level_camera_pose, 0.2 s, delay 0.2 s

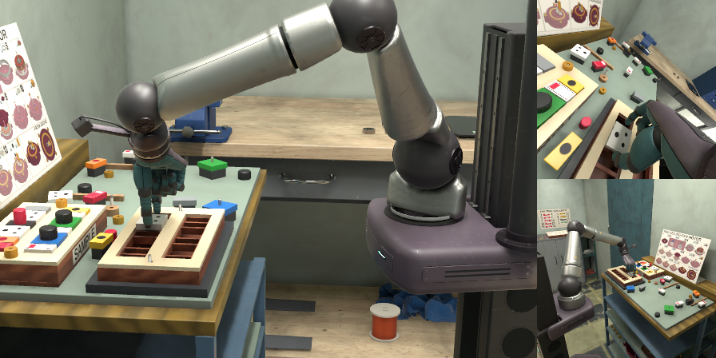R -194 472 1365, -1 100 1, 10 -1 100, 35, tips 15 13 124, 15 80 126, 6 45 63, -10 43 56, -22 42 51. Base. Camera 547, 0 29 96, 100 0 0
R452618591499600501510499600035t500500500i500500500m500500500r500500500l500500500 B500500500

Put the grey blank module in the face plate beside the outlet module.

R452614592499600501506499600034t500503500i500500499m500498510r500497509l501498509
